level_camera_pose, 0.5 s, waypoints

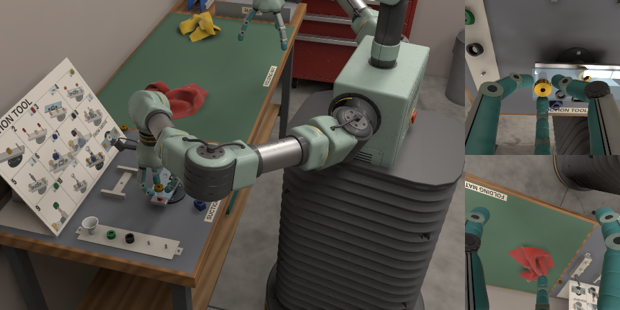R 106 725 1490, 0 100 0, -45 0 -90, 142, tips 0 -82 147, 71 41 147, -71 41 147. L -190 899 996, 0 100 0, -28 0 96, 29, tips 0 22 146, 19 -11 147, -20 -12 147. Base. Camera 1784, 0 63 78, 100 0 0
R526681622500600500455500410142t500500500i500500500m500500500 L452725499500600500472500596029t500500500i500500500m500500500 B500500500

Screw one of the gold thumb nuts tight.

L452725499500600500400500496029i499501500m501501500 B501500500
